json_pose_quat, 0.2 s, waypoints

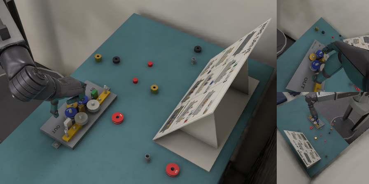R 648 -91 83, 0 0 -100, -7 100 0, 92, tips 15 -7 122, 24 102 120, 6 98 123, -8 31 78, -18 32 70. Base. Camera 1211 -422 890, -41 48 -77, 75 66 1
{"arm": {"position": [0.648, -0.091, 0.083], "rotation": [0.001, 0.033, -0.999, 0.000], "gripper": 0.092, "thumb": [0.015, -0.007, 0.122], "index": [0.024, 0.102, 0.120], "middle": [0.006, 0.098, 0.123], "ring": [-0.008, 0.031, 0.078], "little": [-0.018, 0.032, 0.070]}, "base": [0.000, 0.000, 0.000]}

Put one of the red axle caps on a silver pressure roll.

{"arm": {"position": [0.650, -0.067, 0.093], "rotation": [0.005, -0.002, -1.000, -0.002], "gripper": 0.074, "thumb": [0.015, 0.004, 0.122], "index": [0.024, 0.092, 0.123], "middle": [0.006, 0.088, 0.123], "little": [-0.017, 0.032, 0.070]}}
